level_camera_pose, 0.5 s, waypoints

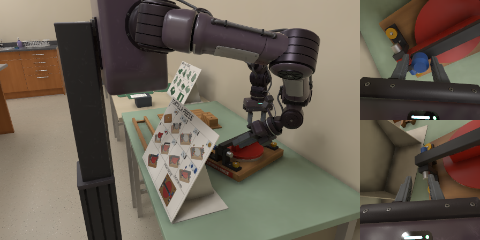R 207 440 864, -72 61 32, 67 50 55, 31. L 315 444 1038, 0 100 0, -99 0 -10, 42. Base. Camera 1396, -1 37 93, 100 2 0
R552610466428561532567550555031 L579611509500600500401500490042 B500500500

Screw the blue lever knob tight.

R552610466428561532567551555031 L579612510499600500458500409042
